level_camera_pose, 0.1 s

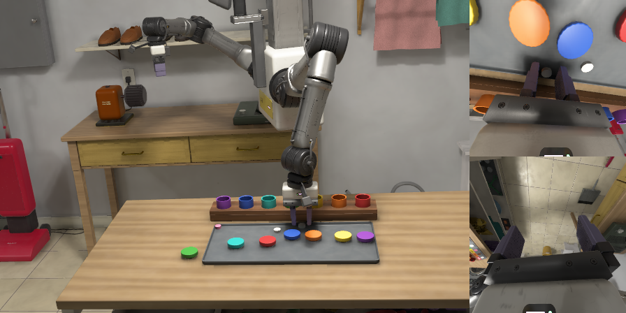R -332 432 2343, 0 100 0, -18 0 98, 94. L 128 726 1518, 0 100 0, -99 0 12, 31. Base. Camera 763, -3 33 94, 100 8 0
R417608836500600500482500598094 L532681630500600500401500512031 B500500500

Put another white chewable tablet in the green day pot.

L532682630500600500401500511026
